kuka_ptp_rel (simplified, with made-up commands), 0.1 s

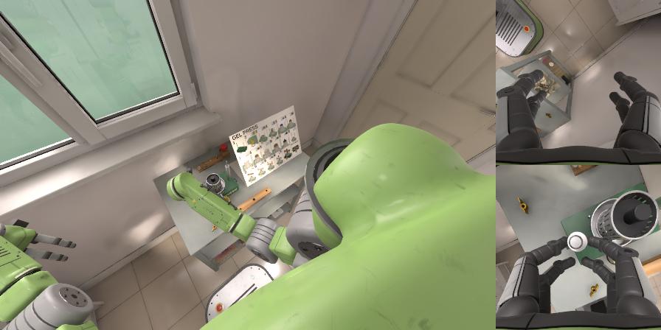R joints -22 -13 46 72 129 107 -80, 529 -93 123, 35 -17 -92, -41 -91 1, 24, tips 18 -20 146, 18 19 145, -18 12 144, -18 -13 143. L joints 20 16 55 45 115 153 -39, 558 375 257, 0 0 -100, 69 73 0, 107, tips 18 62 147, 18 -61 147, -18 -62 147, -18 62 146. Torso joints 773. Base. Camera 92 -44 851, 47 -36 -80, -61 -79 0

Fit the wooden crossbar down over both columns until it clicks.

R: PTP_REL {A1 -0.01, A2 -0.28, A3 0.62, A4 0.26, A5 -0.39, A6 0.81, A7 -0.56}
R: GRIP(28.9)
R: SET_thumb({thumb_x 0.0, thumb_y -1.9, thumb_z 0.1})
R: SET_index({index_x 0.0, index_y 2.6, index_z 0.6})
R: SET_middle({middle_x 0.0, middle_y 3.3, middle_z 0.4})
R: SET_ring({ring_x 0.0, ring_y -3.7, ring_z 0.4})
L: GRIP(108.0)
